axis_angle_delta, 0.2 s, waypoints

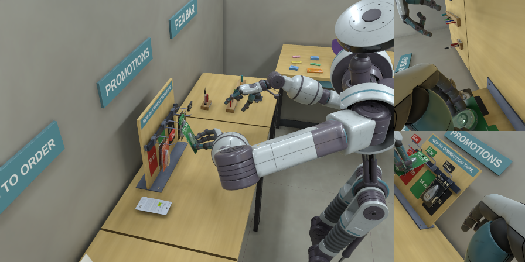R 582 -374 170, 55 11 -83, 72 45 53, 66, tips 22 -1 153, 21 116 155, 8 55 93. L 682 8 171, 91 0 -40, 0 100 0, 32, tips 22 -32 153, 33 -84 154, 9 -84 155. Base. Camera 247 1332 1183, 26 -79 -56, -96 -29 -4

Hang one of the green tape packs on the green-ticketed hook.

right position: 0.0 0.0 0.0; gripper: 6.6; thumb: 0.0 0.0 0.0; index: 0.1 0.0 0.0; middle: 0.0 0.0 0.0
left position: -0.3 -0.2 0.0; rotation: 0.28 -0.96 -0.06 1.3; gripper: 1.7; thumb: 0.0 -0.7 -0.1; index: 0.0 0.2 -0.1; middle: 0.0 0.4 -0.1
